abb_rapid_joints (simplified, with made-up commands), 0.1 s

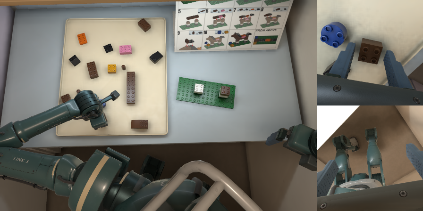R joints -19 140 57 112 -38 91 -123, 316 -170 376, 0 0 -100, 0 -100 0, 110. L joints 101 109 -123 140 -111 78 -9, 224 382 27, 1 0 -100, -68 -74 -1, 48. Torso joints 315. Base. Camera 112 84 1028, 24 12 -96, 45 -89 0
T_ROB_R: MoveAbsJ [-19.5,140.2,57.0,112.5,-37.5,91.3,-122.8], v10, fine, tool0;
T_ROB_R: g_MoveTo 110.0;
T_ROB_L: MoveAbsJ [101.2,109.2,-123.5,139.5,-110.6,77.8,-8.8], v10, fine, tool0;
T_ROB_L: g_MoveTo 47.6;
Set_torso [315.2];
Set_base [0.0,0.0,0.0];

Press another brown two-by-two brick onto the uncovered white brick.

T_ROB_L: MoveAbsJ [100.8,108.8,-124.2,139.2,-111.4,76.7,-8.6], v40, fine, tool0;
